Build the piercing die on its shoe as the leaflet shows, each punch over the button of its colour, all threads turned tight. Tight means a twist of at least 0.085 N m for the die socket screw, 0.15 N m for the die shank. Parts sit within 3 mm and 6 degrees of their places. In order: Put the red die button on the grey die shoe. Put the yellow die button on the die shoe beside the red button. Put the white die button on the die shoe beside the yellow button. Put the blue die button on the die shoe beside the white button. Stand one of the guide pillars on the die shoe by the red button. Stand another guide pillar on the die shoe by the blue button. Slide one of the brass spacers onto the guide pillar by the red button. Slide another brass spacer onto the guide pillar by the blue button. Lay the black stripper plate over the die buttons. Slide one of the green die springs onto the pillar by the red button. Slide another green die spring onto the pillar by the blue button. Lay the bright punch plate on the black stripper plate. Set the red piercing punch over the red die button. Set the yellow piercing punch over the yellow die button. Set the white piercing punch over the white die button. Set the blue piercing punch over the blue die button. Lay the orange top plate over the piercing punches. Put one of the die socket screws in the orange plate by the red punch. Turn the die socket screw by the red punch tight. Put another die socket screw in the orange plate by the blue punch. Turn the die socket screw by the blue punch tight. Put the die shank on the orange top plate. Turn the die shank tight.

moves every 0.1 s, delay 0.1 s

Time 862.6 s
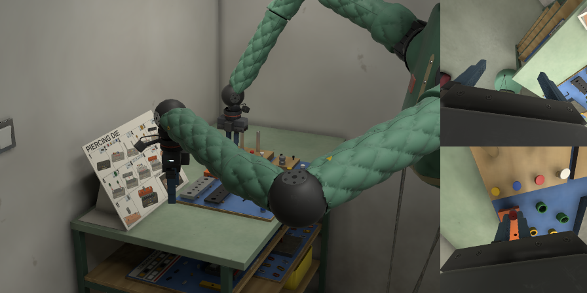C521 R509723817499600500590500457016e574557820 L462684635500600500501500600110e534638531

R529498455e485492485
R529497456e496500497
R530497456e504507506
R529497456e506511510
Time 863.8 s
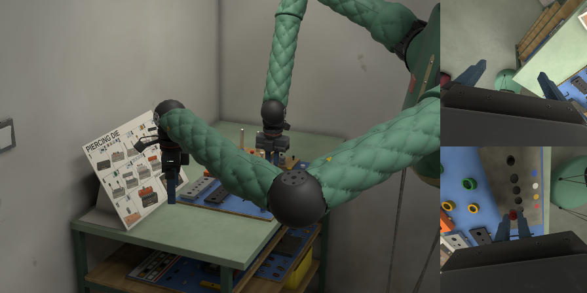C521 R542725764500600500590500457016e572562821 L462684635500600500501500600110e534638531

R504511496
R501504498
R502500499
hold
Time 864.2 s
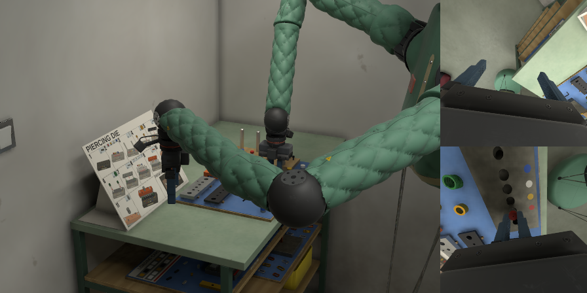C521 R543729762500600500590500457016e571565821 L462684636500600500501500600110e534638531

hold
hold
hold
hold
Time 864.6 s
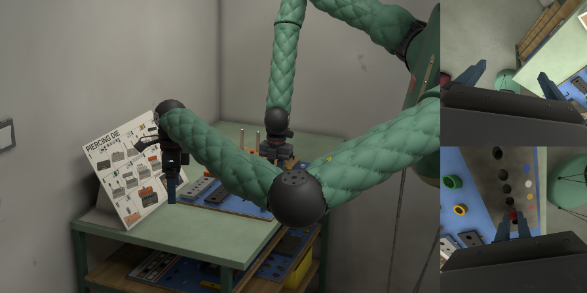C521 R543729762500600500590500457016e571565821 L462684636500600500501500600110e534638531

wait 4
R501499499
R501501499
R501502499
R501503500
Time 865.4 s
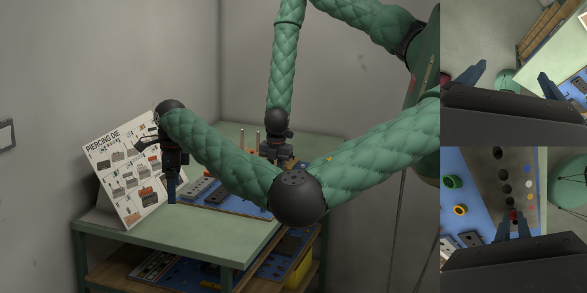C521 R543730762500600500590500457016e570566821 L462684636500600500501500600110e534638531

R501503500
R501503499
R502503499
R502503499
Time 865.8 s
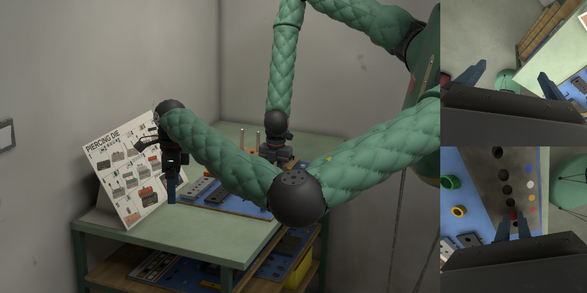C521 R543731762500600500590500457016e570568821 L462684636500600500501500600110e534638531

hold
R501499499
R501499499
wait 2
R501499499500500500512
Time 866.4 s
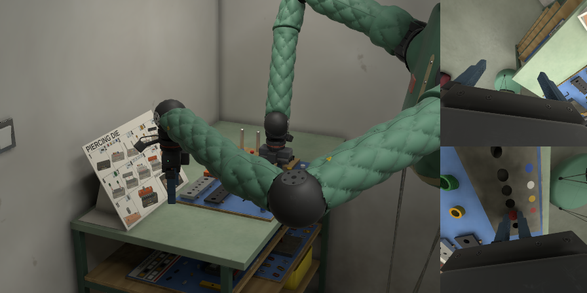C521 R543732762500600500590500457016e569568821 L462684636500600500501500600110e534638531

hold
hold
hold
hold
hold
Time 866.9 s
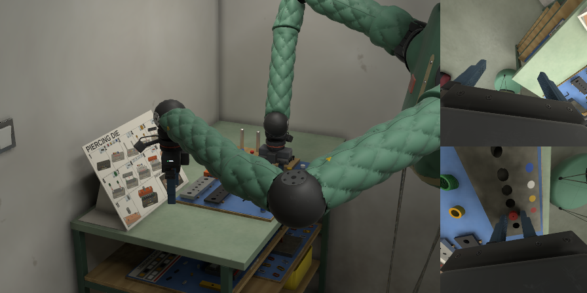C521 R543733762500600500590500457028e569569821 L462684636500600500501500600110e534638531

R502494499
R502488501
R505481506
R509478514500498500503
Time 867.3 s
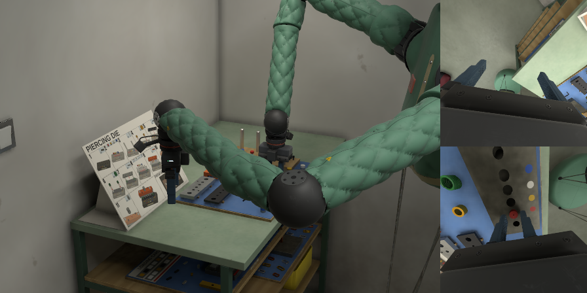C521 R543728763500600500590500457028e572565822 L462684636500600500501500600110e534638531

R514484528501495500500
R519493540501492500500
R522499546500490500500e510484500
R522501548500490500500
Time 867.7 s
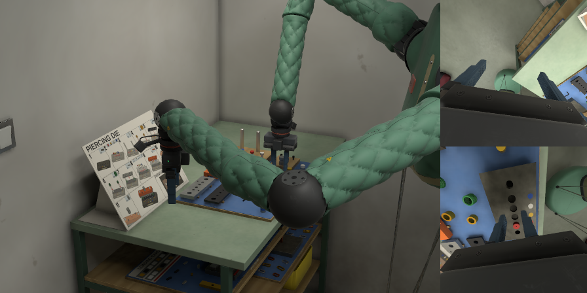C521 R550725778500600499594500467031e582556825 L462684636500600500501500600110e534638531

R521501547501490500500
R521501544501491500503
R517505535501493500500
R513511525501495500500
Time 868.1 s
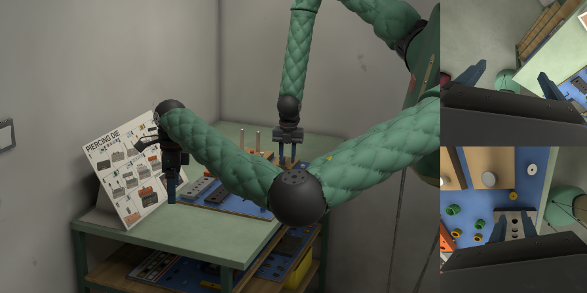C521 R558727797499600499598500479035e587552826 L462684636500600500501500600110e534638531

R508513514
R504510505
R502505500
hold
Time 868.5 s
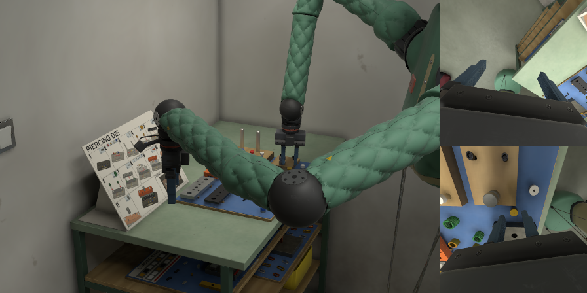C521 R560732801500600500598500482034e588556829 L462684636500600500501500600110e534638531

hold
hold
hold
hold
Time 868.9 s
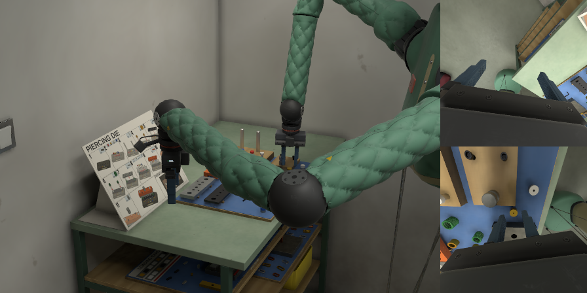C521 R560732800500600500598500482034e588556829 L462684635500600500501500600110e534638531

R502504499
R502509499
R502511499
R502510499
